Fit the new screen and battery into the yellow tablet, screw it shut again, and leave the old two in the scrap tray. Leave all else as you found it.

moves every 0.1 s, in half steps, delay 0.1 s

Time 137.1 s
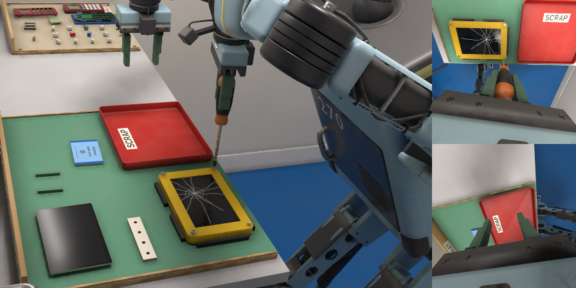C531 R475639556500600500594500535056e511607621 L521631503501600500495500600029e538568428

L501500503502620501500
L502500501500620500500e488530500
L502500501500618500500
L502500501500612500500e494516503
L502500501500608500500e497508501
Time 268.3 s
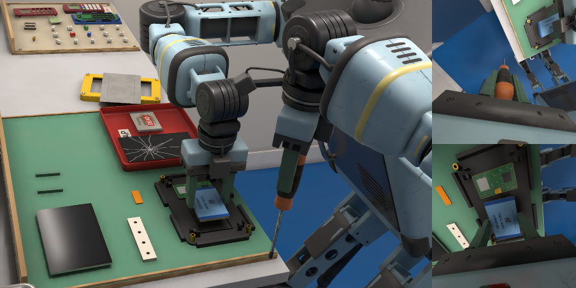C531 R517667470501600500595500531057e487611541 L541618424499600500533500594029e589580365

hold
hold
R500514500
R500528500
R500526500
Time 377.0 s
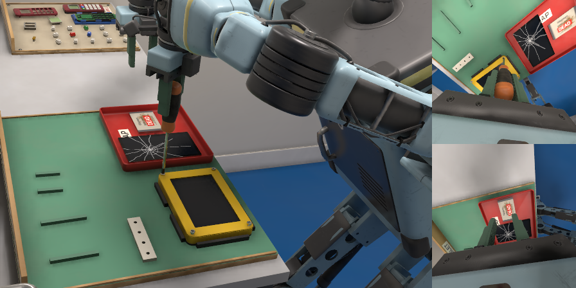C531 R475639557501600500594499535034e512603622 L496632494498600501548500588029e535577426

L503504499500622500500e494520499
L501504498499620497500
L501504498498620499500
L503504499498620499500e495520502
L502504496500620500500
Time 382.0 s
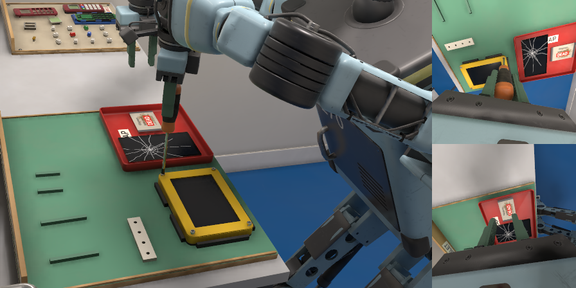C531 R475639557501600500594499535034e512603622 L495632494498600501519500598029e536575427

L504504497501620498500
L501504498499620497500e494522499
L503504499498620499500
L503504499498620499500
L503504499498620499500e494520503
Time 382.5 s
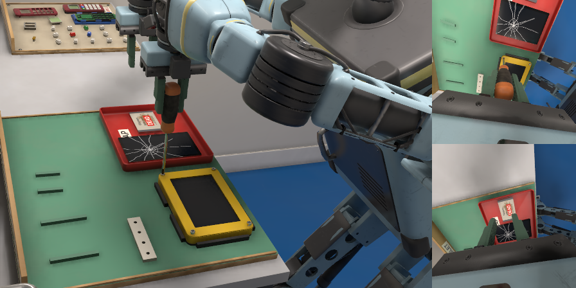C531 R475639557501600500594499535034e512603622 L496632494499600502593500536029e534581425

L501504498498618499500
L501504498498620499500e496514503
L501504498498622499500
L501504498498620499500e497516501
L501504498500620500500
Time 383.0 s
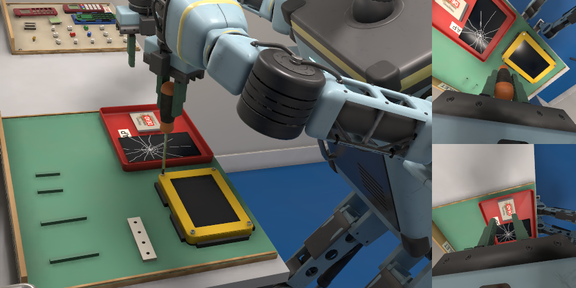C531 R475639557501600500594499535034e512603622 L496632494500600501573501432029e533586425

L501504498500620500500e496512503
L500504500498620499500
L500504500498612499500e498510504
L500496500498570499500
L501490498501518498500
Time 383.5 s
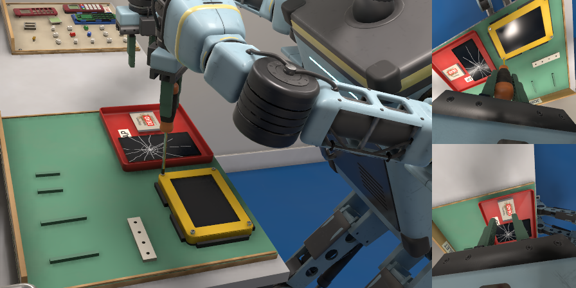C531 R475639557501600500594499535034e512603622 L496632494500600500471500404029e532589426

L503488499501454498500
L500494500498406499500e504484502
L500498500498384499500
L500500500500380500500
L500500500500380500500e503484499
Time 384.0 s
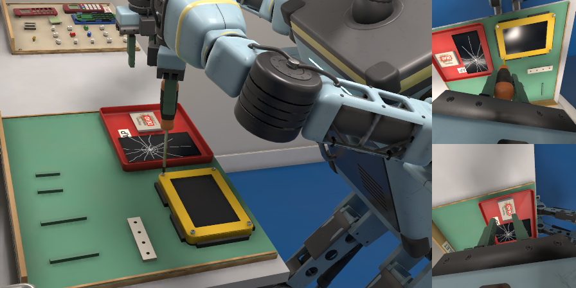C531 R475639557501600500594499535034e512603622 L496631494501600500509500400029e532587426

L500498500498382499500
L500498500498380499500
L500500500498380499500e505482498
L500500500500380500500
L501498503500380500500e506476501
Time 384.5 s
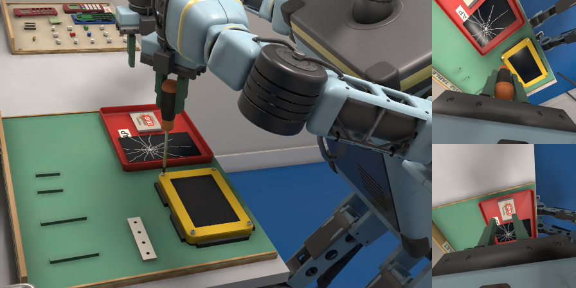C531 R475639557501600500594499535034e512603622 L496631494501600501593500464029e533583426

L499500502498380499500
L499498502498380499500
L500500500500380500500e508476502
L500498500500378500500
L498498499500378500500
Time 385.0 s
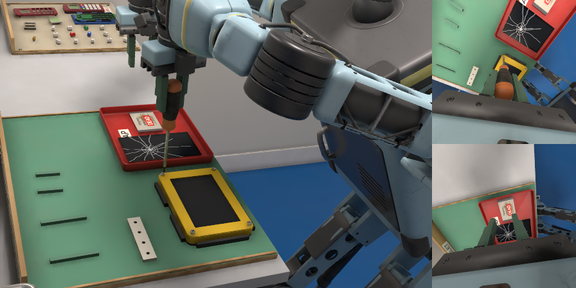C531 R475639557501600500594499535034e512603622 L496631494500600501580500560029e535577426

L498500499500380500500e507476508
L498500499500380500500
L500498500498382499500e509472512
L500498500500380500500
L500498500500380500500e509474512
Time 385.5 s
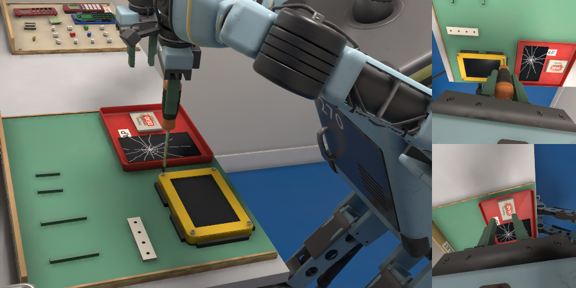C531 R475639557501600500594499535034e512603622 L495631494499600500481500598029e537570429

L500500500501380498500e512470516
L498500499500388500500
L498500499500430500500
L500500500500476500500
hold
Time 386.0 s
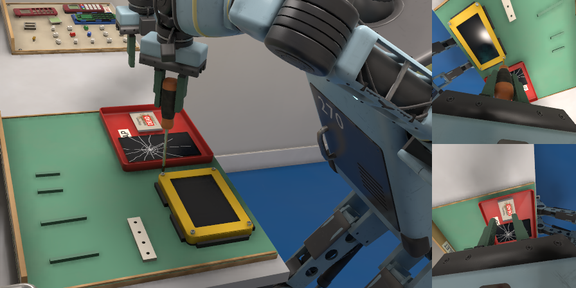C531 R475639557501600500594499535034e512603622 L495631494500600499405500531029e540564432

hold
L500506500
L500514500500508500500
L500512500500550500500
L500504500500594500500e492520489
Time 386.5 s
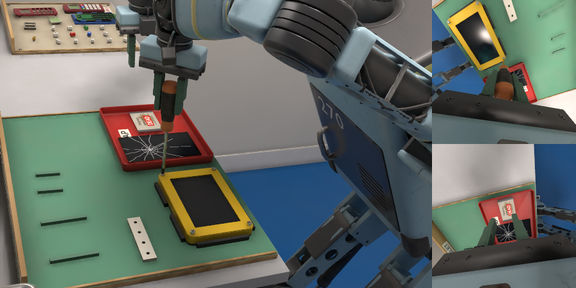C531 R475639557501600500594499535034e512603622 L495632494499600499406500534029e539565432

L502502501500616500500
L502502501500620500500
L503504499500620500500e489530487
L501504498501620498500
L501504498501620498500e491526491
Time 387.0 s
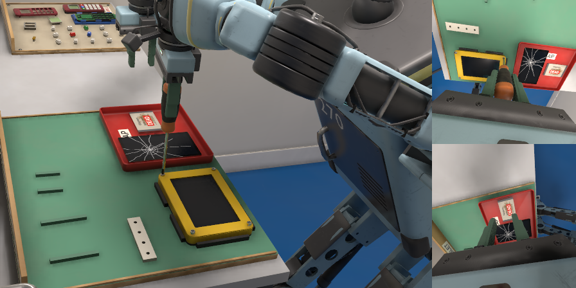C531 R475639557501600500594499535034e512603622 L495632494498600500485500599029e537572428

L503504499498620499500
L503504499498620499500e493522496
L503504499498620499500
L501504498498620499500e493526496
L501504498498620499500e494522499
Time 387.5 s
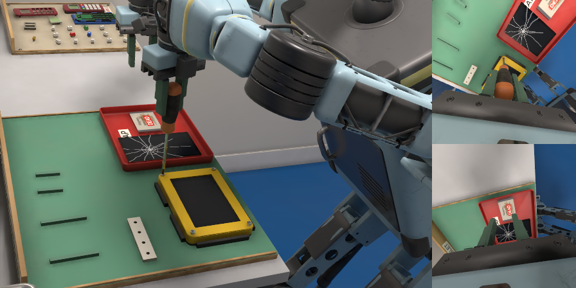C531 R475639557501600500594499535034e512603622 L496632494498600501575500566029e535578426

L501504498498620499500
L501504498498622499500e495518502
L501504498500620500500
L501504498500620500500e496518500
L501504498498620499500
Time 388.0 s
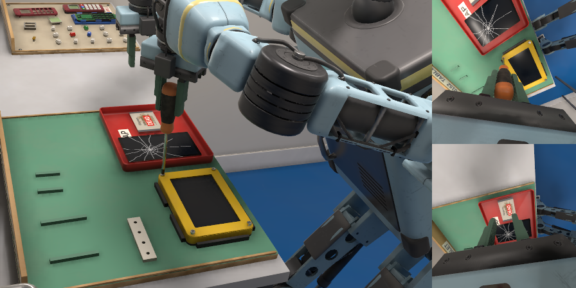C531 R475639557501600500594499535034e512603622 L496632494500600502587501450029e533584425

L501504498498622499500e496516503
L501504498500620500500
L501504498500620500500e496514503
L500504500500620500500
L500502500498612499500e497508505
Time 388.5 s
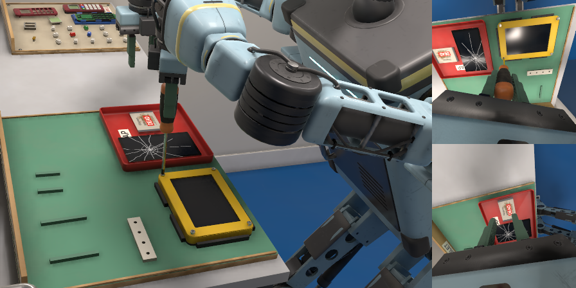C531 R475639557501600500594499535034e512603622 L496632494500600500493500400029e532588426

L500496500498570499500
L500490500501518498500
L503488499501454498500
L503494499498404499500e504488497
L500498500498384499500
